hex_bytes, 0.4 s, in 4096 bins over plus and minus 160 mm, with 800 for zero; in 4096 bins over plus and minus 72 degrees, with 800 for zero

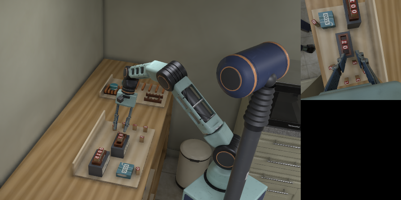R -81 966 1277, -15 96 -23, -98 -13 13, 38. Camera 1091, 4 53 85, 100 -7 0

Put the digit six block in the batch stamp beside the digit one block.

52392686F7C556162FB9A
